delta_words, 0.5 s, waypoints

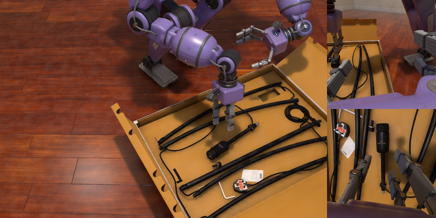R 158 1013 780, 0 96 -27, -40 25 88, 46. L 253 915 1044, -94 19 -28, -32 -25 92, 128. Camera 1184, -6 76 64, 100 8 0

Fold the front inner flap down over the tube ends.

R left 166 up 70 near 60 tipnear 2 tipleft 2 L tipaway 0
